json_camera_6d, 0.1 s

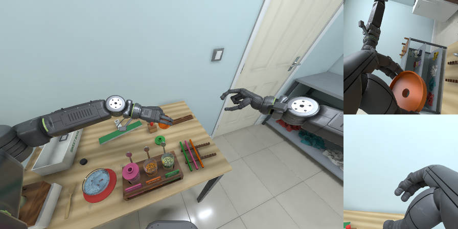R 214 -46 456, -80 31 51, -12 -92 38, 38, tips 13 14 104, 20 65 105, 5 64 105, -8 33 55, -18 33 50. L -36 34 513, 53 29 80, -83 -1 55, 58, tips 12 -6 104, 20 -77 105, 6 -77 105, -9 -36 47, -18 -35 43. Base. Head 0 43. Camera 600, 0 -73 -68
{"right": {"position": [0.214, -0.046, 0.456], "rotation": [-0.584, -0.248, -0.773, -0.116, -0.917, 0.381], "gripper": 0.038, "thumb": [0.013, 0.014, 0.104], "index": [0.020, 0.065, 0.105], "middle": [0.005, 0.064, 0.105], "ring": [-0.008, 0.033, 0.055], "little": [-0.018, 0.033, 0.050]}, "left": {"position": [-0.036, 0.034, 0.513], "rotation": [-0.166, 0.957, -0.237, -0.833, -0.008, 0.554], "gripper": 0.058, "thumb": [0.012, -0.006, 0.104], "index": [0.020, -0.077, 0.105], "middle": [0.006, -0.077, 0.105], "ring": [-0.009, -0.036, 0.047], "little": [-0.018, -0.035, 0.043]}, "base": [0.000, 0.000, 0.000], "head": [0.002, 0.750]}

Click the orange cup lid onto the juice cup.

{"right": {"position": [0.202, -0.040, 0.456], "rotation": [-0.499, -0.280, -0.820, -0.132, -0.911, 0.391], "gripper": 0.038, "thumb": [0.013, 0.014, 0.104], "index": [0.020, 0.065, 0.105], "middle": [0.005, 0.064, 0.105], "ring": [-0.008, 0.033, 0.055], "little": [-0.017, 0.033, 0.050]}, "left": {"position": [-0.020, 0.026, 0.477], "rotation": [-0.128, 0.982, -0.138, -0.772, -0.012, 0.636], "gripper": 0.043, "thumb": [0.014, -0.019, 0.104], "index": [0.020, -0.070, 0.106], "middle": [0.006, -0.069, 0.105], "ring": [-0.009, -0.036, 0.047], "little": [-0.018, -0.035, 0.043]}, "base": [0.000, 0.000, 0.000], "head": [0.003, 0.750]}
